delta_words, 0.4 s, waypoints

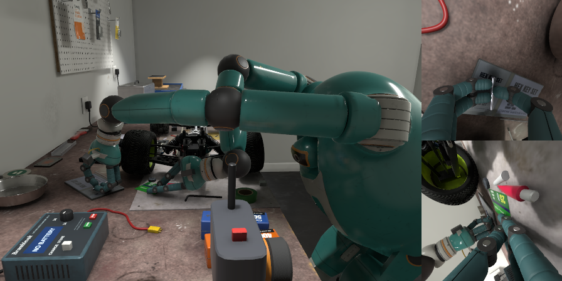R -149 327 811, -91 30 28, 18 90 -38, 0, tips 0 23 143, 12 19 157, -12 25 158. L -312 352 813, -30 95 10, -88 -31 34, 0, tips 0 10 129, 12 -7 130, -12 -7 130. Camera 1223, 0 26 97, 100 0 0

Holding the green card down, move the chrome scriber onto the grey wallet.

R down 2 tipaway 0t500513491i500491498m500490499 L left 1 down 4 open 1t500502500i500498500m500498500
